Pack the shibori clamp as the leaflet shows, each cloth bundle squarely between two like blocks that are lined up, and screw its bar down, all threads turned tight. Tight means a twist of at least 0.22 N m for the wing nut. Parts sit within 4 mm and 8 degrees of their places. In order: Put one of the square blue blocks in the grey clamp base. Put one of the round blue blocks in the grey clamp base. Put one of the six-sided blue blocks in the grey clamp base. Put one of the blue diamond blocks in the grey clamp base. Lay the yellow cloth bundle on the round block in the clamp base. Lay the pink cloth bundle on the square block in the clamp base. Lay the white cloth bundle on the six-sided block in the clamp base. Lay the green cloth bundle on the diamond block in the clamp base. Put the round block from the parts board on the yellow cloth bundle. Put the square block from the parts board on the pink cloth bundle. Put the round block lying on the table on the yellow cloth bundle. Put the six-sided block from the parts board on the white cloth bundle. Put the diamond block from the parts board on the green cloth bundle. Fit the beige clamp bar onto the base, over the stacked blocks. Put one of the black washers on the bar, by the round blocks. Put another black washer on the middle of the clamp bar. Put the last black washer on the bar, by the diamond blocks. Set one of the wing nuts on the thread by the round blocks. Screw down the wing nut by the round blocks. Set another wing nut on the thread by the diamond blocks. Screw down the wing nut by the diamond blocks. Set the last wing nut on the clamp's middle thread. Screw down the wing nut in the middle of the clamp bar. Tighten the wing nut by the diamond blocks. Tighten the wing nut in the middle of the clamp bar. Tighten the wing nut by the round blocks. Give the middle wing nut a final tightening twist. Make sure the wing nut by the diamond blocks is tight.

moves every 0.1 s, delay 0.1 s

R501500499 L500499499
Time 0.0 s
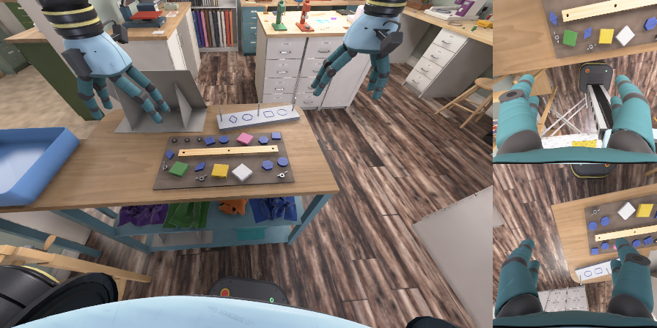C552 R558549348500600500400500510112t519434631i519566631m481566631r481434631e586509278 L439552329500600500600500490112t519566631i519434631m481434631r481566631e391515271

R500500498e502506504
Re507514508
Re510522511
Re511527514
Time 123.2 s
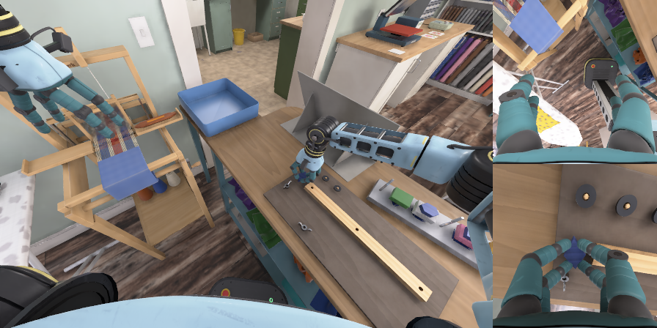C552 R554632343500600500573500431007t519488630i519511630m481512630r481489630e600555286 L419552318500600500600500490112t519566631i519434631m481434631r481566631e380531261

R552482462
R562484458500502500500e546488450
R568484459
R571484462499502500500
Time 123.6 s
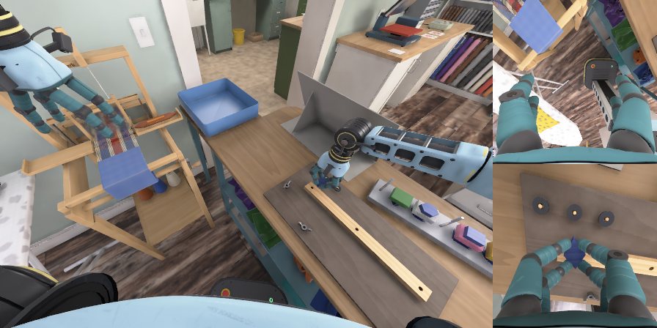C552 R570626332500600501572501430007t519488630i519511630m481512630r481489630e613552274 L419552318500600500600500490112t519566631i519434631m481434631r481566631e379531262

R573485467499502500500
R576485472499502500500
R578485478499502500500
R579485483499502500500
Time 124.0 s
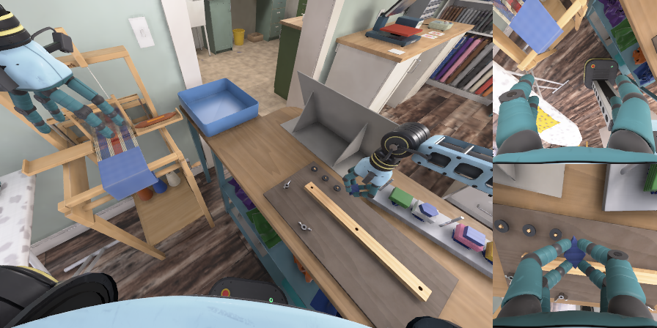C552 R593621323500600501570501429007t519488630i519511630m481512630r481489630e624550256 L419552318500600500600500490112t519566631i519434631m481434631r481566631e379531262

R580485488499502499500
R576490493499502499500
R569499497
R558506500
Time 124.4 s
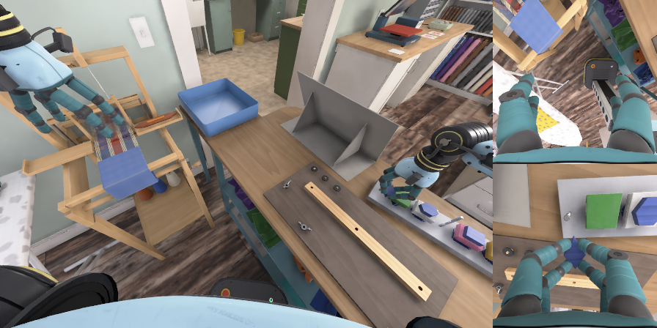C552 R618617320499600500569501427007t519488630i519511630m481512630r481489630e627550245 L419552318500600500600500490112t519566631i519434631m481434631r481566631e379531262

R546511501500501499500
R532511501
R519507501
R508503500
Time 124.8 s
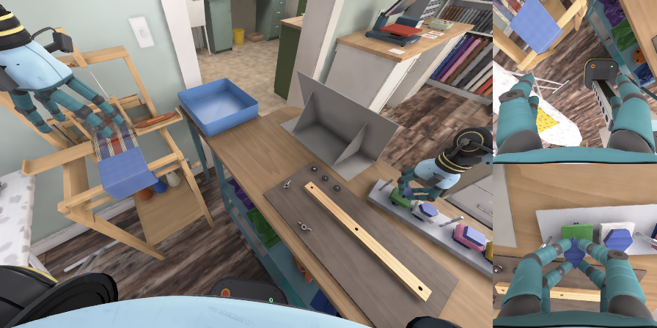C552 R632620320499600500568501427007t519488630i519511630m481512630r481489630e627551245 L419552318500600500600500490112t519566631i519434631m481434631r481566631e379531262

hold
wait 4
R499499499
R498499499
hold
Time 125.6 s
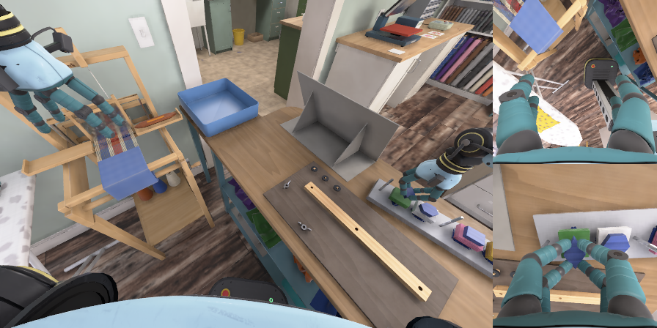C552 R633621321500600500568500427007t519488630i519511630m481512630r481489630e627551245 L419552318500600500600500490112t519566631i519434631m481434631r481566631e379531262

hold
hold
R500505499
R500510499
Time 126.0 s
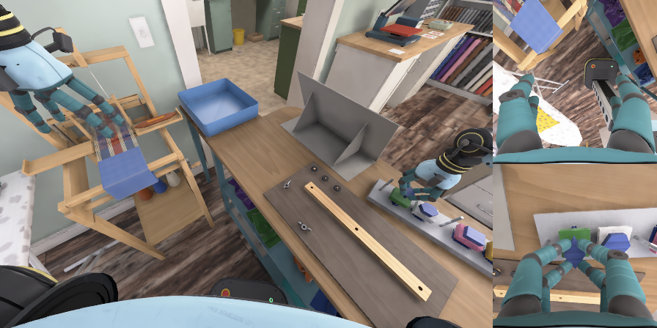C552 R633621321500600500568500427007t519488630i519511630m481512630r481489630e627551245 L419552318500600500600500490112t519566631i519434631m481434631r481566631e379531262

R500513499
R500512500e499499505
R500509499
R500506499t499511495i500481490m500481490r500520489
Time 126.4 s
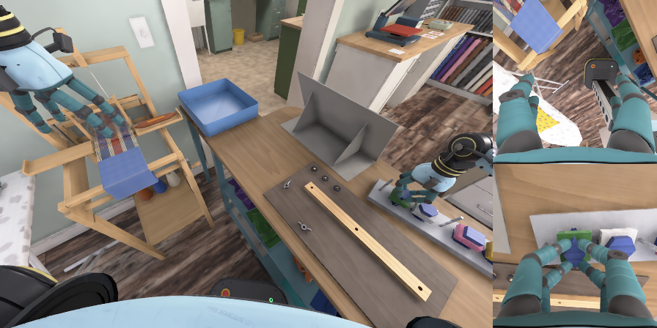C552 R633625321500600500568500427007t519488630i519511630m481512630r481489630e627552246 L419552318500600500600500490112t519566631i519434631m481434631r481566631e379531262

Rt500504498i500493497m500493497r500507497
R499501499t500499500i500501500m500501500r500499500
Rt500497500i500503500m500503500r500497500
Rt500497500i500503500m500503500r500497500
